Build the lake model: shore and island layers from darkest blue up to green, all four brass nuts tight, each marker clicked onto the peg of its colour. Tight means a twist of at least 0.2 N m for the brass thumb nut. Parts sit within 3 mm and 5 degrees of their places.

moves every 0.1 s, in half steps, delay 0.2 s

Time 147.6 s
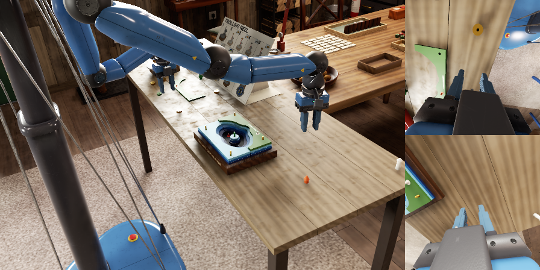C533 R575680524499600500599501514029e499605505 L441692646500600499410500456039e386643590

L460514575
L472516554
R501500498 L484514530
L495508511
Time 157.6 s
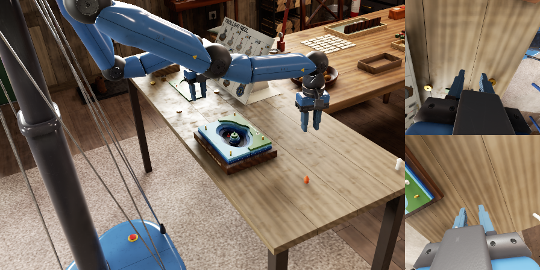C533 R575680524500600500599500514029e499605505 L477691623500600499410500456037e403640593

L456506601
L456504601
L458506600502498501500
L459508598
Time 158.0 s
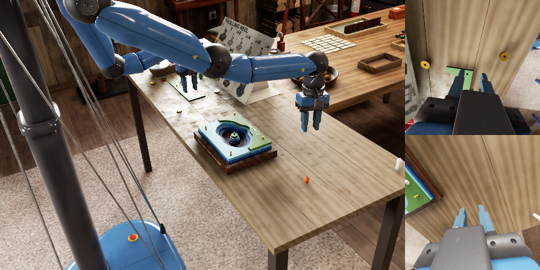C533 R575680524500600500599500514029e499605505 L468692643500600499410500456037e402640599

L462510590
L469512569
L479514544
L492510521
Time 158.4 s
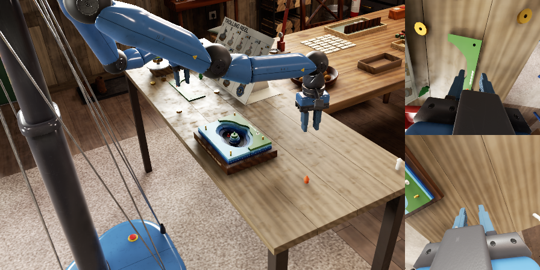C533 R575680524500600500599500514029e499605505 L459695662500600499411499455037e403638606

L499506504
hold
hold
hold
